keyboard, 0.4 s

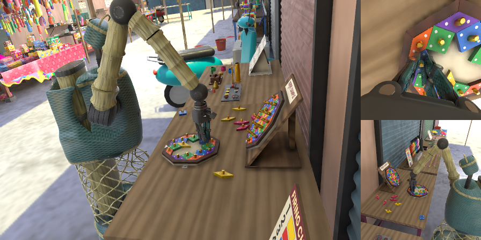R 18 663 1236, -1 100 0, -85 -1 -53, 15. Base. Camera 707, -6 41 91, 99 15 0

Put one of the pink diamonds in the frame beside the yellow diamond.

> d13 r28 w7 z11
